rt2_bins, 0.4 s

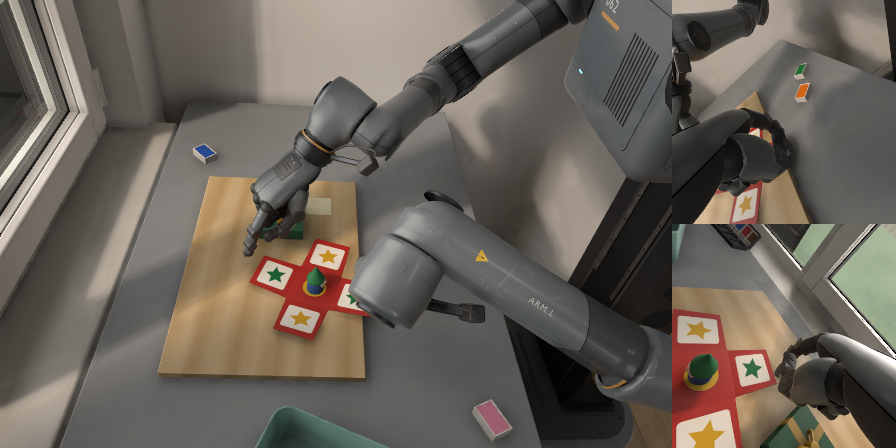R 601 88 57, -1 1 -100, 90 44 0, 0, tips 35 78 94, 30 110 121, 6 40 65, -13 37 60. L 460 260 70, 1 0 -100, 6 100 0, 0, tips 36 -77 94, 30 -110 120, 6 -40 65, -13 -37 59. Base. Camera 570 688 653, -6 -72 -69, -100 3 6

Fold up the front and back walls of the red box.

0 131 127 103 128 128 128 255 128 128 128 128 128 128 128 128 128 128 128 128 128 127 95 130 129 126 255 128 128 128 128 128 128 128 128 128 128 128 128 128 128 128
